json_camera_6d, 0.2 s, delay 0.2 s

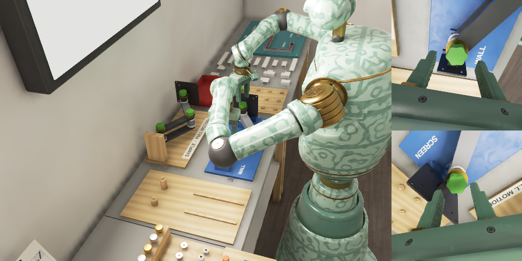R 201 -144 1630, 8 80 59, -72 45 -52, 41. L 114 19 1455, 8 80 59, 92 16 -35, 60. Base. Camera 1018, -8 -80 -59
{"right": {"position": [0.201, -0.144, 1.630], "rotation": [0.686, 0.386, -0.617, -0.724, 0.452, -0.521], "gripper": 0.041}, "left": {"position": [0.114, 0.019, 1.455], "rotation": [0.381, -0.574, 0.725, 0.921, 0.165, -0.354], "gripper": 0.060}, "base": [0.000, 0.000, 0.000]}

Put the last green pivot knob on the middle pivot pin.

{"right": {"position": [0.199, -0.184, 1.631], "rotation": [0.782, 0.317, -0.536, -0.617, 0.509, -0.600], "gripper": 0.048}, "left": {"position": [0.094, 0.038, 1.384], "rotation": [0.382, -0.574, 0.725, 0.920, 0.163, -0.355], "gripper": 0.060}, "base": [0.000, 0.000, 0.000]}
